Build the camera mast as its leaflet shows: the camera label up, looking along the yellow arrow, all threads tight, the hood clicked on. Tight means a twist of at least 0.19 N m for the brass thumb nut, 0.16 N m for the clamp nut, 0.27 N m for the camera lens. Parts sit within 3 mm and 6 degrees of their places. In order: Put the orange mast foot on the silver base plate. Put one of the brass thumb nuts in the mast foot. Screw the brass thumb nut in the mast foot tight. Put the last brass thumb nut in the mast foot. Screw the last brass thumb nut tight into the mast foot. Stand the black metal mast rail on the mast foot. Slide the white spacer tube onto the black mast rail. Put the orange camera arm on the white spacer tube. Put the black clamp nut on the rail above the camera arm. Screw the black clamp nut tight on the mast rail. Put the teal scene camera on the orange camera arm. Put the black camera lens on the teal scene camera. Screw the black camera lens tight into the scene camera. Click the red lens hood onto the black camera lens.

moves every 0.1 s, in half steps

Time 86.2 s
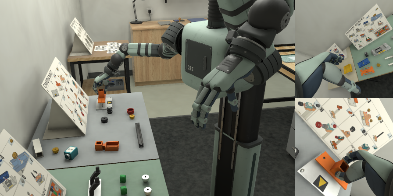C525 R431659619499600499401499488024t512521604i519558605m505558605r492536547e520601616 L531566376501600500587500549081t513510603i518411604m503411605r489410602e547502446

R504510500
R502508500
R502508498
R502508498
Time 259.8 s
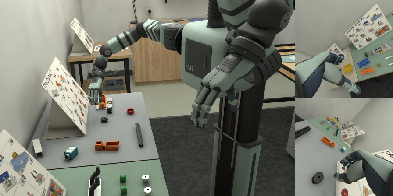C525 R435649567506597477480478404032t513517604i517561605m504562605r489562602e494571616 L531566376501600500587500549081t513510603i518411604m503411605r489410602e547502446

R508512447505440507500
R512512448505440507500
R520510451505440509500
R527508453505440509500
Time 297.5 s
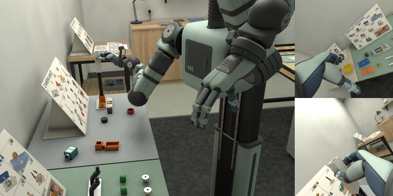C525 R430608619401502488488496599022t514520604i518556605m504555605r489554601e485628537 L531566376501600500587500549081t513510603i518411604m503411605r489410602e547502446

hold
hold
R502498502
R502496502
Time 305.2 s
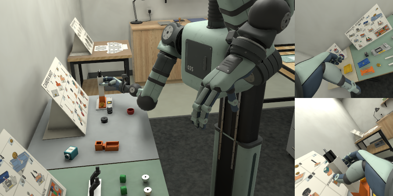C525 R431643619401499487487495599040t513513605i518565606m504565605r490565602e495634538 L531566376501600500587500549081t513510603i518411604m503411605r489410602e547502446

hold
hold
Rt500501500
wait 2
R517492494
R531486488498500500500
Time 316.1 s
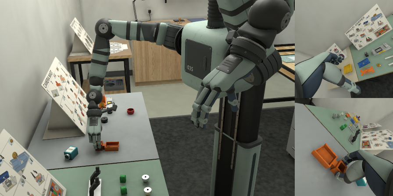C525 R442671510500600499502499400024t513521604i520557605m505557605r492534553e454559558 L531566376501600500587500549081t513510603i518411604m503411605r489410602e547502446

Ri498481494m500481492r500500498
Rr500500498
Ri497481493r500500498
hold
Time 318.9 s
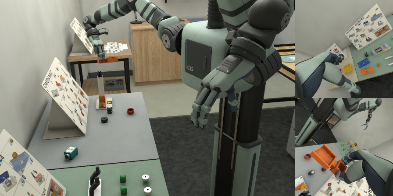C525 R436605606503599487537487408024t512521604i521557605m506557605r492536547e486537602 L531566376501600500587499549081t513510603i518411604m503411605r489410602e547502446

R473492576522542501500
R472512574522540501500
R483534546514526500500t506536483
R492542519506512501500
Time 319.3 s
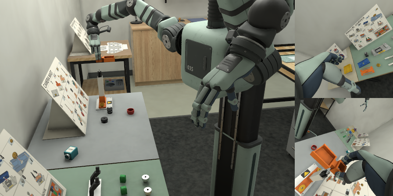C525 R430609619500600499514499401024t513521604i521557605m506557605r492536547e484543604 L531566376501600499587500549081t513510603i518411604m503411605r489410602e547502446

R498530502
R504516498
R506508497502500500500
R504506500
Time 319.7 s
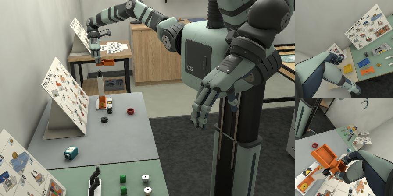C525 R430613619500600500513500401024t513521604i521557605m506557605r492536547e483545605 L531566376501600500587500549081t513510603i518411604m503411605r489410602e547502446

R504504500
R504504500
R504502498
R504500498
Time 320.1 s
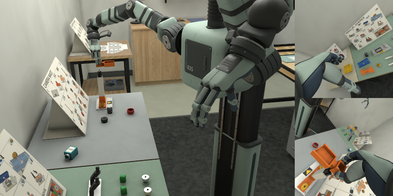C525 R430615619500600500513500401024t513521604i521557605m506557605r492536547e483546605 L531566376501600500587500549081t513510603i518411604m503411605r489410602e547502446

hold
R504498500
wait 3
R504498498
hold
R502502496502502498500
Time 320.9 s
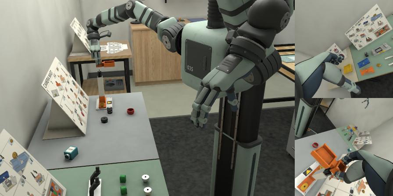C525 R430615619500600500513500401024t513521604i521557605m506557605r492536547e483546605 L531566376501600500587500549081t513510603i518411604m503411605r489410602e547502446

R502506496503502494500
R502508496
R502510498
R504510500
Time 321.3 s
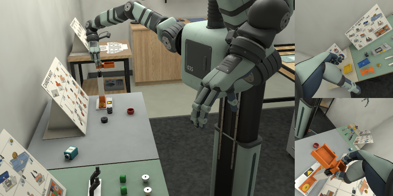C525 R430617619503600501513501401024t513521604i521557605m506557605r492536547e481547604 L531566376501600500587500549081t513510603i518411604m503411605r489410602e547502446

R504508500
R504508500
R504508498
R504510498
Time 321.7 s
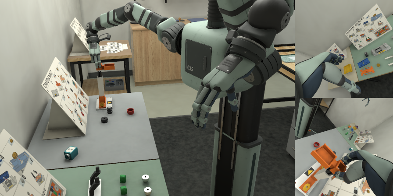C525 R430619619503600501512501401024t513521604i521557605m506557605r492536547e481549604 L531566376501600500587500549081t513510603i518411604m503411605r489410602e547502446

R504510498
R504508500
R504508500
R504508500
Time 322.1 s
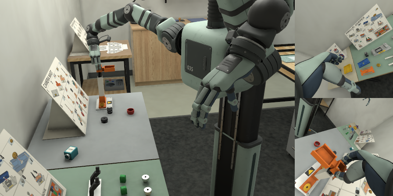C525 R430622619503600501513501401024t513521604i521557605m506557605r492536547e481550604 L531566376501600500587500549081t513510603i518411604m503411605r489410602e547502446

R504508498
R504510498
R504510500
R504508500
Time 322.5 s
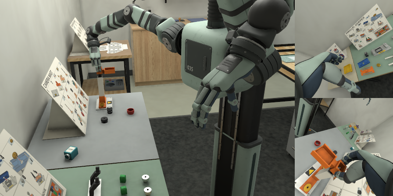C525 R430625619503600501512501401024t513521604i521557605m506557605r492536547e480552605 L531566376501600500587500549081t513510603i518411604m503411605r489410602e547502446

R504508498
R504508498
R504508500
R504510500
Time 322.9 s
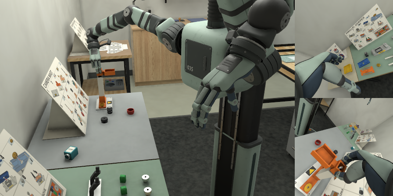C525 R430627619503600501513501401024t513521604i521557605m506557605r492536547e480553605 L531566376501600500587500549081t513510603i518411604m503411605r489410602e547502446

R504510500
R504508500t504536483m498481492
R504508498
R504508498
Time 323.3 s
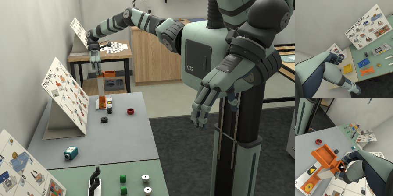C525 R430629619503600501513501401024t513520604i520557605m505557605r492536547e480555605 L531566376501600500587500549081t513510603i518411604m503411605r489410602e547502446

R504506500
R504498500
hold
R502498500
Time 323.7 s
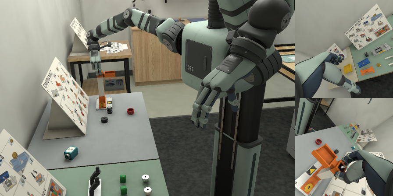C525 R430629619503600501513501401024t513520604i520557605m504556605r492536547e480555605 L531566376501600500587500549081t513510603i518411604m503411605r489410602e547502446

hold
hold
hold
Rt501521493i499489497m500490496
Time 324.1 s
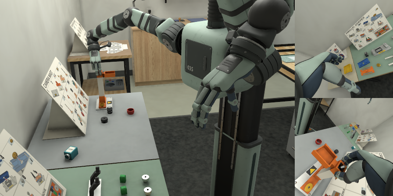C525 R430629619503600501512501401024t513520604i520557605m504556605r492536547e480555605 L531566376501600500587500549081t513510603i518411604m503411605r489410602e547502446

Rt500502500i500499500m500499500
Rt500499500i500501500m500501500
hold
Rt500500499i500501500m500501500
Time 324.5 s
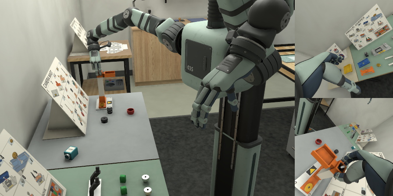C525 R430629619503600501512501401028t513518604i520558605m504558606r492536547e480555605 L531566376501600500587500549081t513510603i518411604m503411605r489410602e547502446

Ri500501500m500501500
Rt500497500i500505500m500504500
Rt500493500i500509500m500509500r500499504
Rm501508500r500498505
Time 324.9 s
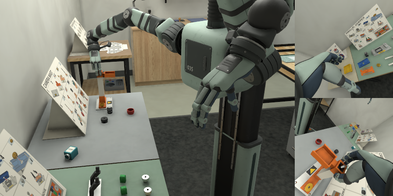C525 R430629619503600501512501401035t513515604i520563605m504562606r492536547e480555605 L531566376501600500587500549081t513510603i518411604m503411605r489410602e547502446

Rt500496501i500504500m501505500r500498506
Rr500499505
hold
Rt500501500r500500502
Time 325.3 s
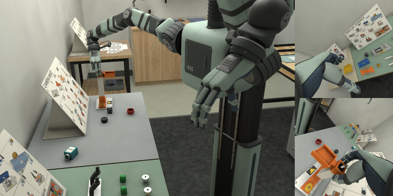C525 R430629619503600501513501401043t513511605i520567605m505567606r492534554e480555605 L531566376501600500587500549081t513510603i518411604m503411605r489410602e547502446

Rr500500501
Rr500500501
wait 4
R506498497
hold
hold
